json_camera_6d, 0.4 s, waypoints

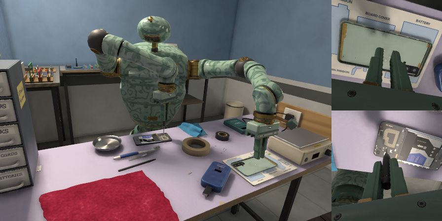R -6 30 871, -6 94 33, -66 22 -72, 11. L 326 154 698, -2 97 23, -88 9 -46, 12. Base. Camera 419, 5 -94 -34
{"right": {"position": [-0.006, 0.030, 0.871], "rotation": [0.752, 0.259, -0.606, -0.656, 0.215, -0.723], "gripper": 0.011}, "left": {"position": [0.326, 0.154, 0.698], "rotation": [0.473, 0.211, -0.856, -0.881, 0.091, -0.464], "gripper": 0.012}, "base": [0.000, 0.000, 0.000]}

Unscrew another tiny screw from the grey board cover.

{"right": {"position": [-0.004, 0.023, 0.870], "rotation": [0.407, 0.324, -0.854, -0.912, 0.087, -0.401], "gripper": 0.000}, "left": {"position": [0.326, 0.154, 0.698], "rotation": [0.473, 0.210, -0.856, -0.881, 0.092, -0.464], "gripper": 0.012}, "base": [0.000, 0.000, 0.000]}
